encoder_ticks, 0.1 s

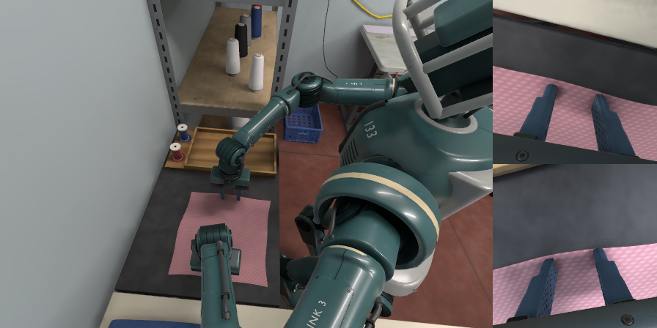R joints 82 -17 -102 66 -93 78 -39, 383 171 13, 0 1 -100, -84 -55 0, 40. L joints 18 99 -49 134 74 -62 -14, 257 373 14, 0 1 -100, 84 54 1, 38. Torso joints 355. Base. Camera 107 496 686, 36 -53 -77, -79 -61 4
2977,1855,888,2803,986,2934,1605,40,2255,3173,1488,3573,2885,1340,1887,38,355,0,0,2048

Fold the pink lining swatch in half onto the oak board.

2969,1853,882,2797,982,2927,1603,34,2251,3166,1484,3568,2869,1344,1892,32,354,0,0,2048
